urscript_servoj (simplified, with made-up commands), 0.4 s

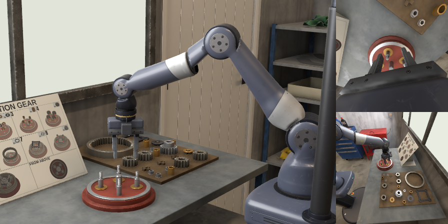R joints -23 50 63 0 67 65, 575 219 112, 0 0 -100, -67 -74 0, 54. Torso joints 542. Base. Camera -532 1414 673, 60 -76 -25, -78 -62 2
servoj([-0.3998, 0.8742, 1.0938, -0.0013, 1.1711, 1.1314])
rq_move(131)
set_torso([0.542])
set_base([0.000, 0.000, 0.0000])

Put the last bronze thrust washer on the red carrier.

servoj([-0.2254, 0.8219, 1.2073, 0.0011, 1.1092, 0.8408])
set_base([0.000, 0.000, 0.0002])
